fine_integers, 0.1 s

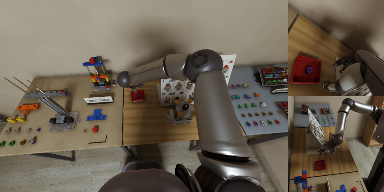R 535 3 129, -3 -5 -100, 86 -51 0, 24, tips 12 14 105, 13 64 105, 5 36 62, -9 34 55. Base. Camera 121 -6 669, 55 -4 -83, -7 -100 0
53547,327,12891,27010,15462,-766,2373,1242,1397,10468,1264,6422,10550,537,3638,6221,-864,3404,5522,0,0,0

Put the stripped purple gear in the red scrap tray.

51653,260,16321,27216,15578,-55,2364,1259,1360,10470,1266,6425,10548,537,3690,6180,-863,3416,5504,14,15,0
